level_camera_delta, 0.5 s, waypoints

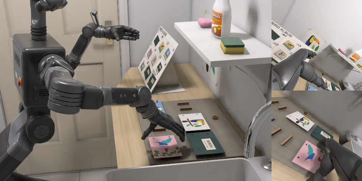R 78 723 1200, -8 99 10, 99 7 13, 96, tips 15 -26 115, 21 119 116, 4 120 117, -13 121 113, -28 117 92. L -55 461 1748, 57 18 -80, -82 10 -56, 96, tips 15 12 123, 21 -106 124, 4 -106 125, -13 -107 122, -28 -104 102. Base. Camera 1560, -1 40 92, 100 3 0

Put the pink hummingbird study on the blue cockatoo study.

R497534503500499500500t500500500i500501500m500501500r500501500l500500500 L500500500500500500500
